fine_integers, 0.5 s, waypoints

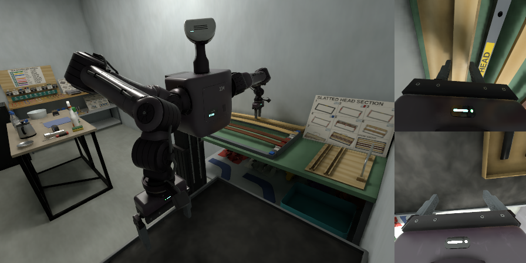R 387 -475 1042, 0 0 -100, 0 -100 0, 110. L -101 759 857, 0 0 -100, 2 -100 0, 45. Base. Camera 708 -632 1441, -69 60 -40, 68 72 -9
38673,-47471,104249,-31411,-6,34,11000,-10075,75857,85651,-31399,-339,42,4464,0,0,0

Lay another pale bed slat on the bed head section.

38692,-47461,104245,-31412,-6,43,11000,-10126,75951,85059,-31366,-342,-9,0,-10,2,2
